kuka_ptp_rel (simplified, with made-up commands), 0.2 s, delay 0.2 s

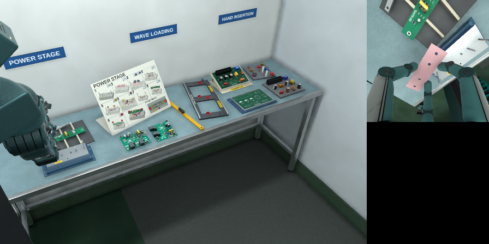R joints -53 34 77 12 -73 162, 388 446 141, 0 0 -100, -32 -95 0, 47, tips 0 -33 152, 28 16 152, -27 16 152. Torso joints 741. Base. Camera -282 -713 1145, 68 39 -62, 49 -87 -1

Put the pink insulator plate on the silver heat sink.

PTP_REL {A1 -0.09, A2 0.04, A3 -0.26, A4 -0.05, A5 0.22, A6 0.04}
GRIP(32.4)
SET_middle({middle_x 0.1, middle_y 0.9, middle_z 0.1})
SET_base({forward -27.4, left 1.1, turn_left -4.93})
